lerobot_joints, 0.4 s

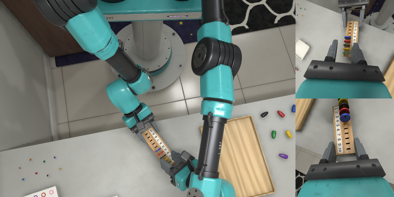R joints -17 52 118 -4 -35 157, 649 -16 32, 67 47 -58, 58 -82 0, 50. L joints -7 77 27 28 106 38, 750 48 99, -52 -63 -58, -53 77 -35, 38. Camera 774 -25 1007, -25 1 -97, 3 100 0
{"right_j1.pos": -16.5, "right_j2.pos": 51.9, "right_j3.pos": 117.9, "right_j4.pos": -4.1, "right_j5.pos": -35.1, "right_j6.pos": 157.4, "right_grip.pos": 53, "left_j1.pos": -7.1, "left_j2.pos": 76.9, "left_j3.pos": 27.1, "left_j4.pos": 28.0, "left_j5.pos": 105.7, "left_j6.pos": 38.5, "left_grip.pos": 41}

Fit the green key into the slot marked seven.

{"right_j1.pos": -16.5, "right_j2.pos": 51.9, "right_j3.pos": 117.9, "right_j4.pos": -4.2, "right_j5.pos": -35.1, "right_j6.pos": 157.5, "right_grip.pos": 42, "left_j1.pos": -6.4, "left_j2.pos": 78.8, "left_j3.pos": 27.1, "left_j4.pos": 27.4, "left_j5.pos": 104.3, "left_j6.pos": 37.7, "left_grip.pos": 41}
